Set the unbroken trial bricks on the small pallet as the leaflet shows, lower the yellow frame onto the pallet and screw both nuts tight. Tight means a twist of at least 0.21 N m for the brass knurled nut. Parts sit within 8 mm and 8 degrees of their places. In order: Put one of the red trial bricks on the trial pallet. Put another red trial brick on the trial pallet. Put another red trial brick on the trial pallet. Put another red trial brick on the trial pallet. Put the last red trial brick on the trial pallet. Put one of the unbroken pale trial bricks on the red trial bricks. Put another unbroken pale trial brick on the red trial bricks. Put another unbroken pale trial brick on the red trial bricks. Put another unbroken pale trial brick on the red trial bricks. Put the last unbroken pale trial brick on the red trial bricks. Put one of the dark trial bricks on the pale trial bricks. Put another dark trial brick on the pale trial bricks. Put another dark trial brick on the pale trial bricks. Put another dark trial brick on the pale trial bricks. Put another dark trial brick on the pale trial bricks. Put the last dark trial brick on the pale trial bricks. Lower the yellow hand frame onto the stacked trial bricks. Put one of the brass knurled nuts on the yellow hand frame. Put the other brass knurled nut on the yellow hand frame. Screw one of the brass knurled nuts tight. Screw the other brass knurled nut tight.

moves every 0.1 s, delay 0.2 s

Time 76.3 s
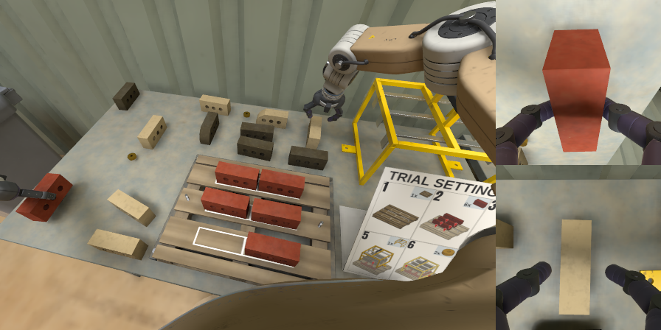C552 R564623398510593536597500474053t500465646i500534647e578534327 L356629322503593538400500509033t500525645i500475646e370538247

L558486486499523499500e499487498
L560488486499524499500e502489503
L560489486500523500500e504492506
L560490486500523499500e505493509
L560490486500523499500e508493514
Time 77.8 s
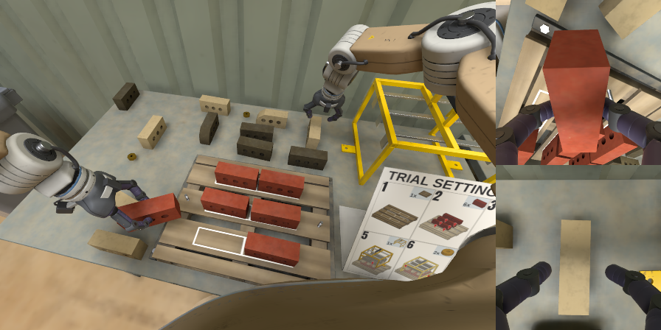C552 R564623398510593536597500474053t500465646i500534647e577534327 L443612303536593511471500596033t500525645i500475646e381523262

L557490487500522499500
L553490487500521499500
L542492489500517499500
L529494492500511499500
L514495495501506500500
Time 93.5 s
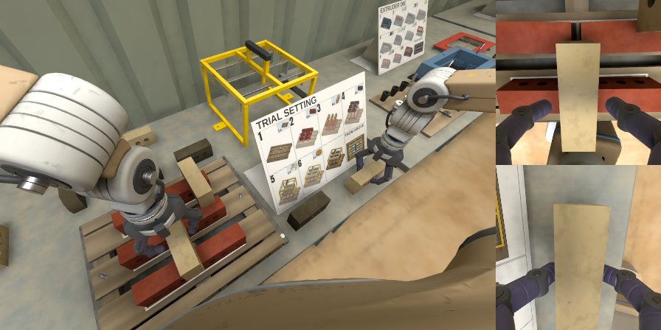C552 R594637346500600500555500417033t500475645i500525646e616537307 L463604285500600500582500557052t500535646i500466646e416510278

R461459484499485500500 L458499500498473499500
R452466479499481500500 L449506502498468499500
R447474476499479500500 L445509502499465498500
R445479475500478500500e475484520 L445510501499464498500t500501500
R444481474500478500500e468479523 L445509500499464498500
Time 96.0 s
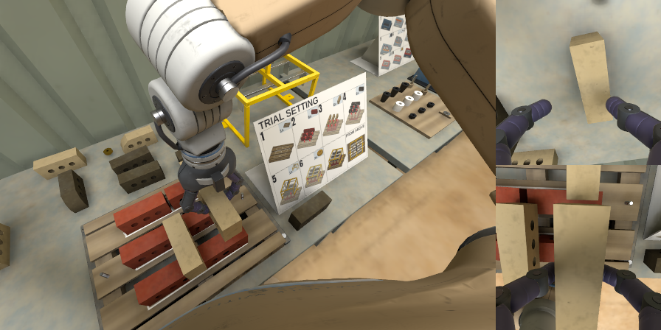C552 R485592299500600499584501555033t500475645i500525646e534502312 L333622291492598516411500455053t500535646i500466646e364532234

L498499500501497501500
hold
hold
hold
hold
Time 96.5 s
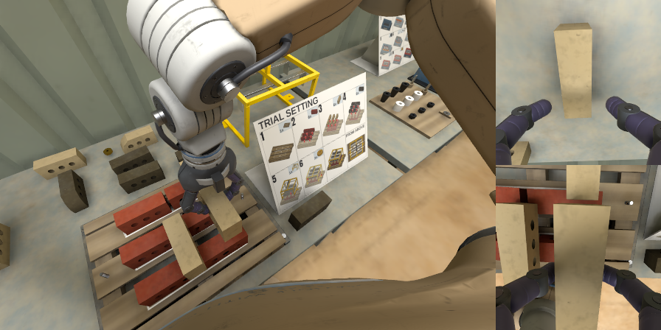C552 R485592298499600500584501555033t500475645i500525646e534502312 L329623292490598516416500445053t500535646i500466646e365534238

L503497500
R503498500 L504497500
L504497500
hold
R502497499
hold
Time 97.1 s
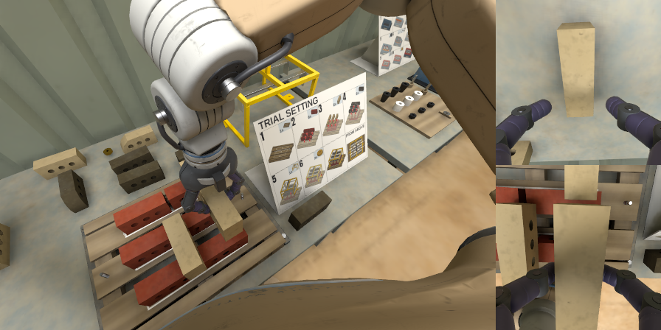C552 R485592299499600500584501555033t500475645i500525646e535502313 L329623292489598516416500445053t500535646i500466646e365534238

R502499499 L502501498
R502507499501500500500 L503508496500498500500
R502516499 L504517495500497500500
R502528499 L503529496
R502533499500499499500 L502533498
R502531499 L502527498
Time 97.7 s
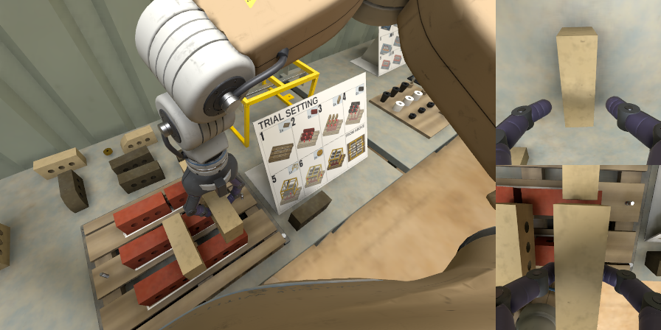C552 R485597299500600500584500555033t500475645i500525646e533505313 L330628291489598516418500443053t500535646i500466646e365536238

R502523499 L502516498t500491500i500508500
R502516498501500501500 L502507498t500488500i500512500
R502511498t500521492i500470488 L502501499t500488500i500512500
R502505499t500505499i500492499 Lt500495499i500507499
Rt500498500i500501500 Lt500485494i500522492
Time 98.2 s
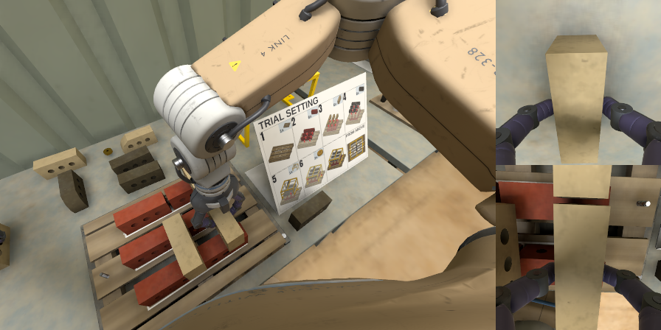C552 R485611298500600501583499555033t500475645i500525646e530514315 L330639291489598516418500443037t500527646i500473647e367544240

Rt500496500i500503500 Lt500473488i500538482
R502496500t500494500i500506500 Lt500469485i500543476
R502487499t500492500i500508500
R503476499t500495500 L503495499t500468485i500544476
R507468498i500504500 L504486499
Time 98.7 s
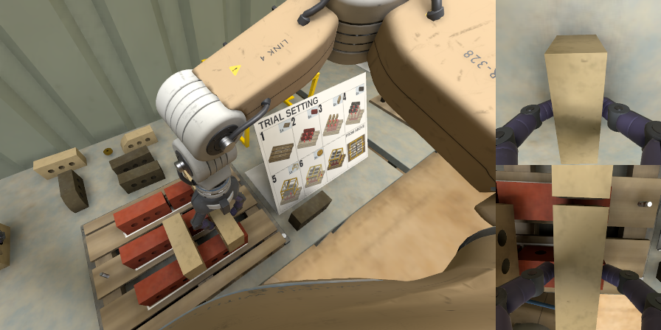C552 R485612299500600501583499555044t500469645i500529646e530515315 L330640291489598516418500443033t500524645i500475646e367544241

R515470497 L509475500
R528481496 L522465503e494478490
R540494495t500500501 L536462505e494476489
R551504494 L548465507e497481491
R554508493 L555470509e500486498
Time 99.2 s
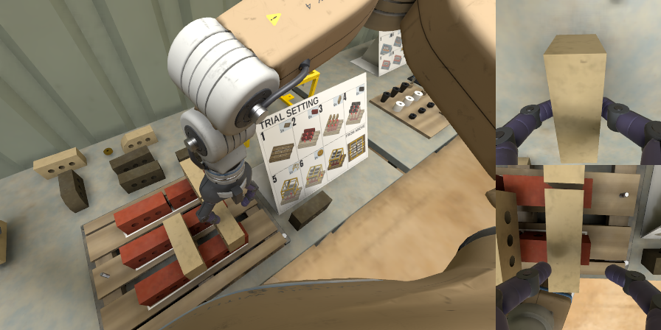C552 R493600298500600501583500555052t500465645i500534646e537507316 L335630292489598516418500443033t500524645i500475646e365538237

R545508494 L559476510e502489505
R530506495 L559479510500501499500
R515503497 L559480510
L559480510
L560480510e513488528
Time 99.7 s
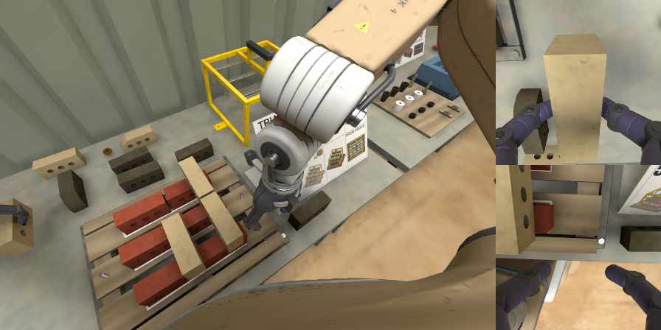C552 R513603295500600501583500555052t500465646i500534646e551508322 L362618297489598516417500444033t500524645i500475646e364531235

L561480510e518481533
L561479510e522474534
R502499499 L560480510e526475535
L560480510e532473536
L560480509500501499500e537474535
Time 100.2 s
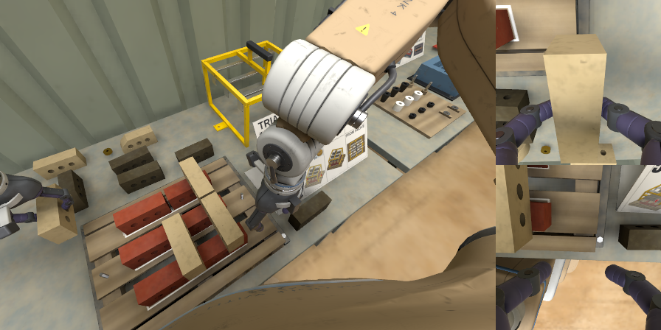C552 R513603295500600501583499555052t500465646i500534646e552508322 L391609302489598516417500444033t500524645i500475646e371523248

L559480509e541474532
L560480509e543479530
L559479510e545481527
L559479510e549480523
L555480509500501500500e548483519
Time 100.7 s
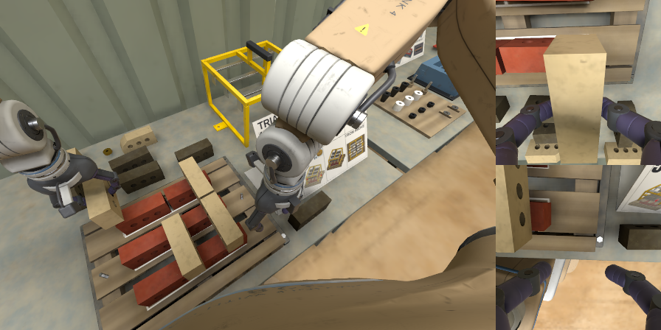C552 R513603295500600501583499555052t500465646i500534646e551508322 L421600308489598516417500444033t500524645i500475646e389510264

L552482508e544489516
L540486506e534494511
L526490503e522496506
L512494501e511499503
Le503500501
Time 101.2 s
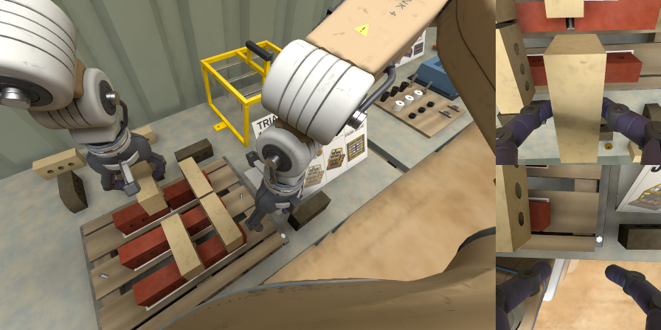C552 R513604295500600501583499555052t500465646i500534646e551508322 L445593312489598516417499445033t500524645i500475646e411502274

hold
L500497498
hold
hold
R500498498
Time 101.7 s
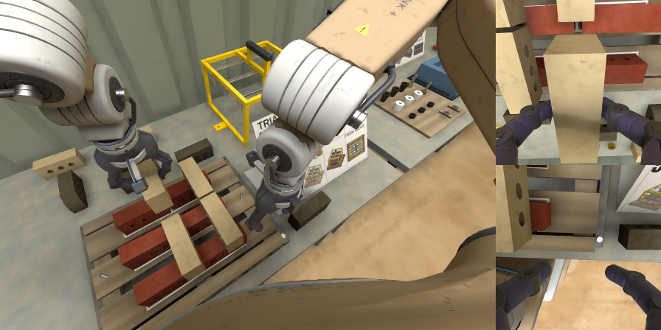C552 R513604295500600501583499555052t500465646i500534646e551508322 L447592312489598516416500445033t500524645i500475646e414502274

R499498498
hold
R500499498
hold
L500498499
L500503499
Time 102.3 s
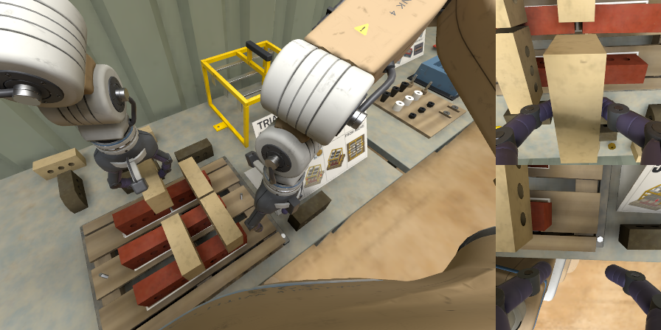C552 R513603295500600501583499555052t500465646i500534646e551508321 L447592312489598516416500445033t500524645i500475646e414502274

L499510499
L499522499
L499532499
L499534498
L500528498
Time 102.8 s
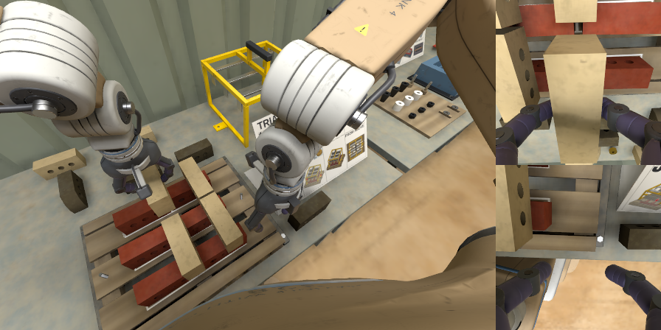C552 R513603295500600501583499555052t500465646i500534646e551508322 L447599313490598516416500445033t500524645i500475646e413505276

L500519499
L500514499t500472488i500541479
L500508498t500487496i500520494
Lt500501500i500500501
Lt500502500i500498500
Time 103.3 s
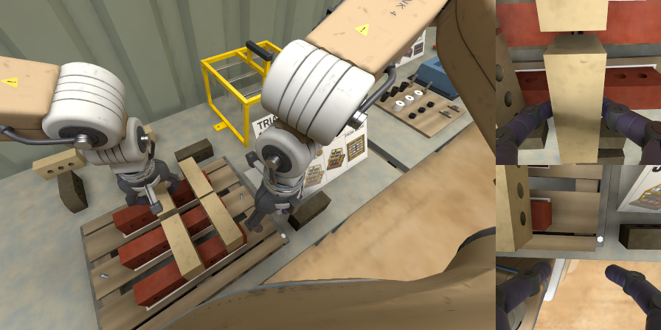C552 R513603295500600501583499555052t500465646i500534646e551508321 L446612313489598516416500445033t500524645i500475646e414515279

Lt500504500i500496500
L500493499t500508500i500492500e500493498
L500483499t500508500i500492500
L498473498500499500500t500505500i500495500
L494467496499497499500
